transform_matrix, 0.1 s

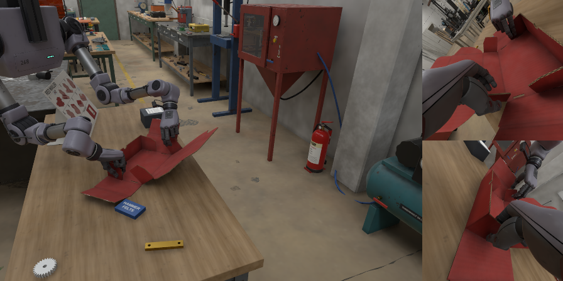R 524 -118 809, 19 9 -98, 20 97 13, 0, tips 15 39 123, 21 49 125, 5 52 125, -12 43 56, -28 40 50. L 612 131 853, 14 1 -99, -31 95 -3, 32, tips 15 -24 124, 23 -71 125, 5 -71 125, -11 -40 66, -27 -38 60. Base. Camera 1231 -862 1447, -35 82 -45, 92 39 1
right matrix: -0.961 0.201 0.191 0.524 0.222 0.971 0.093 -0.118 -0.167 0.131 -0.977 0.809; gripper: 0.000; thumb: 0.015 0.039 0.123; index: 0.021 0.049 0.125; middle: 0.005 0.052 0.125; ring: -0.012 0.043 0.056; little: -0.028 0.040 0.050
left matrix: -0.941 -0.308 0.142 0.612 -0.309 0.951 0.013 0.131 -0.139 -0.032 -0.990 0.853; gripper: 0.032; thumb: 0.015 -0.024 0.124; index: 0.023 -0.071 0.125; middle: 0.005 -0.071 0.125; ring: -0.011 -0.040 0.066; little: -0.027 -0.038 0.060
base: 0.000 0.000 0.000

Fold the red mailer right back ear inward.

right matrix: -0.959 0.205 0.195 0.523 0.226 0.970 0.094 -0.117 -0.170 0.134 -0.976 0.804; thumb: 0.027 0.079 0.100; index: 0.019 0.025 0.111; middle: 0.005 0.030 0.109; little: -0.027 0.039 0.051
left matrix: -0.942 -0.308 0.134 0.612 -0.309 0.951 0.013 0.133 -0.131 -0.029 -0.991 0.853; gripper: 0.026; thumb: 0.015 -0.027 0.124; index: 0.023 -0.067 0.125; middle: 0.005 -0.067 0.125
